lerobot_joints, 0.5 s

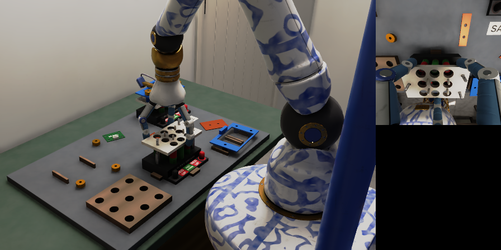R joints -25 23 -36 122 21 42 96, 434 -34 102, -1 1 -100, -51 -86 0, 102, tips 0 -57 148, 45 23 147, -61 33 147. Torso joints 516. Base. Camera -161 666 630, 53 -70 -48, -79 -61 2
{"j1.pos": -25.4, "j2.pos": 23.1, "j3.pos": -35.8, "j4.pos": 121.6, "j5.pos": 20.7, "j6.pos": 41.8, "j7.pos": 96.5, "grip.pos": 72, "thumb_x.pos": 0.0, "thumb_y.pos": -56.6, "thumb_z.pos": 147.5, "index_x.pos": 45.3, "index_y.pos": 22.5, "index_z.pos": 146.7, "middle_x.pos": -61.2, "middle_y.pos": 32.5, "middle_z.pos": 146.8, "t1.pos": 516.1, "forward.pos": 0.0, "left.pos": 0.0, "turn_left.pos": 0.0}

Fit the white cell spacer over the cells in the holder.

{"j1.pos": -24.2, "j2.pos": 24.7, "j3.pos": -34.5, "j4.pos": 122.1, "j5.pos": 22.3, "j6.pos": 39.8, "j7.pos": 95.0, "grip.pos": 61, "thumb_x.pos": 0.0, "thumb_y.pos": -50.7, "thumb_z.pos": 147.9, "index_x.pos": 28.6, "index_y.pos": 21.1, "index_z.pos": 144.7, "middle_x.pos": -39.3, "middle_y.pos": 24.2, "middle_z.pos": 147.9, "t1.pos": 516.1, "forward.pos": -0.1, "left.pos": 0.0, "turn_left.pos": 0.0}
